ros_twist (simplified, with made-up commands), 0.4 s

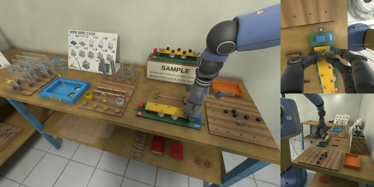R 587 -56 68, 0 1 -100, -100 10 0, 22, tips 0 -28 177, 15 28 178, -15 5 176. Camera 134 26 546, 70 27 -67, 36 -93 0

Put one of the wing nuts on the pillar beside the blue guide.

twist: {linear: {x: 0.009, y: -0.005, z: -0.001}, angular: {x: 0.00, y: 0.00, z: -1.15}}
gripper: {position: 0.007}
thumb: {thumb_x: 0.000, thumb_y: 0.000, thumb_z: 0.000}
index: {index_x: 0.000, index_y: 0.000, index_z: 0.000}
middle: {middle_x: 0.000, middle_y: 0.000, middle_z: 0.000}
